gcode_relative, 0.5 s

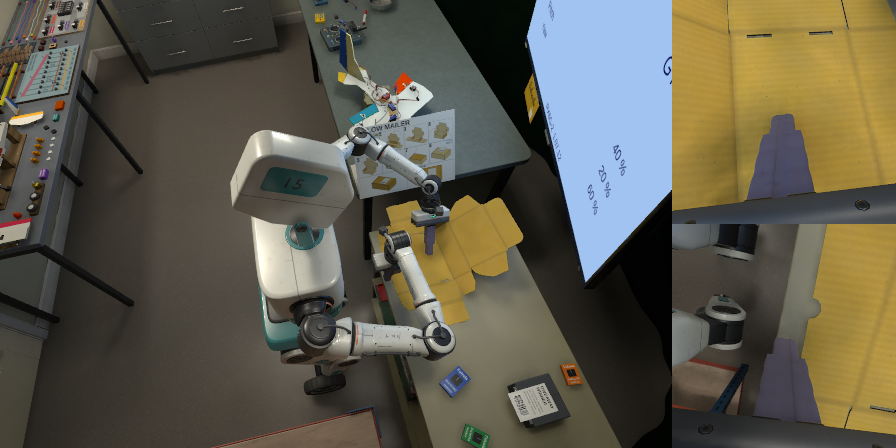R 308 -4 33, -9 0 -100, 99 6 -9, 0. L 489 66 19, -10 -56 -82, -99 -6 16, 0. Base. Camera 106 -502 1303, 5 51 -86, 98 -20 -7

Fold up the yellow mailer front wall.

T1 G91 G1 X2.3 Y-0.7 Z-3.3
T2 G91 G1 X0.0 Y0.0 Z0.0 A0.0 B0.0 C0.0 S0.3
